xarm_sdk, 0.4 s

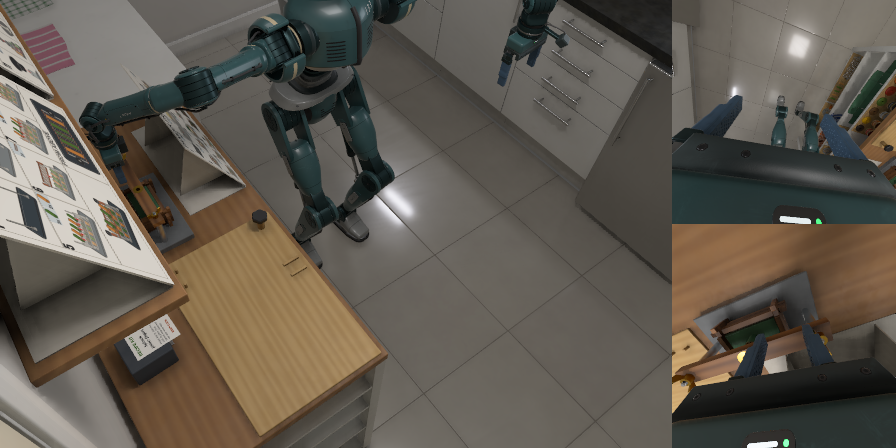R -49 -706 153, 0 0 -100, -97 25 0, 50. L 540 210 391, 0 0 -100, 0 -100 0, 110. Base. Camera 1159 -959 1403, -44 39 -81, 65 76 1
right.set_servo_cartesian([-49.4, -705.7, 152.7, -180.0, 0.0, -104.4])
right.set_gripper_position(385)
left.set_servo_cartesian([540.1, 209.6, 390.9, 180.0, 0.0, 0.0])
left.set_gripper_position(850)
base.move(0.0, 0.0, 0.0)

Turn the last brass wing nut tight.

right.set_servo_cartesian([-75.8, -691.1, 152.0, -180.1, 0.1, -91.0])
right.set_gripper_position(387)
left.set_servo_cartesian([539.9, 209.5, 391.1, 180.0, 0.0, 0.0])
base.move(-0.1, 0.0, 0.0)
